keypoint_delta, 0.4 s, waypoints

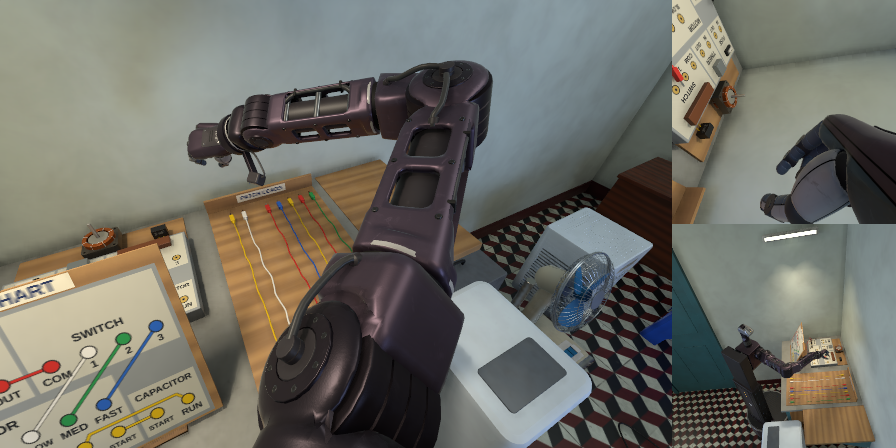R -246 318 532, -24 75 61, -97 -20 -14, 12, tips 12 23 105, 13 57 105, 5 37 62, -8 34 55, -18 33 50. Base. Head -80 42. Camera 588, 0 67 74, 100 0 0

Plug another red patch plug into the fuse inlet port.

R499601499505501501497499499t500500500i500500500m500500500r500500500l500500500 B500500500
